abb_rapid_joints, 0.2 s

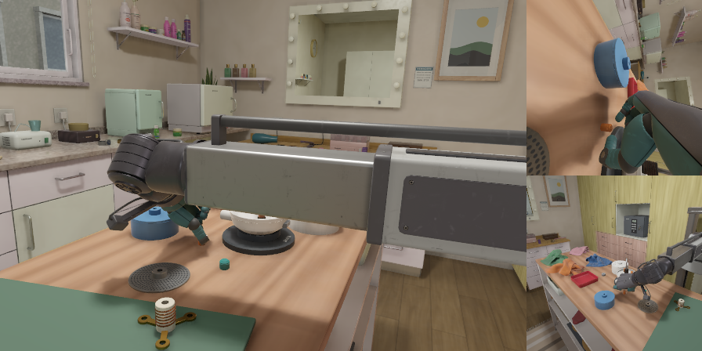R joints -3 90 206 -52 -91 39, 724 -121 19, -46 -42 -79, 65 -76 2, 11, tips 17 26 103, 17 69 105, 6 35 82, -8 32 77, -18 32 69. Torso joints 554. Base. Camera 368 434 284, 39 -90 -22, -92 -40 3
MoveAbsJ [-3.2,89.9,205.8,-52.1,-91.0,39.3], vmax, fine, tool0;
g_MoveTo 11.1;
Set_thumb [17.3,26.1,103.5];
Set_index [17.4,69.0,105.1];
Set_middle [6.2,35.3,82.2];
Set_ring [-8.3,31.5,77.4];
Set_little [-17.8,32.3,69.0];
Set_torso [554.4];
Set_base [0.0,0.0,0.0];

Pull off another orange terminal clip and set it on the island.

MoveAbsJ [-2.8,92.8,201.5,-51.6,-93.7,42.1], vmax, fine, tool0;
Set_thumb [17.7,26.3,104.1];
Set_index [17.4,68.1,105.4];
Set_middle [6.5,36.0,84.5];
Set_ring [-8.3,31.6,77.6];
Set_little [-17.7,32.7,70.2];
Set_base [0.0,0.1,0.0];
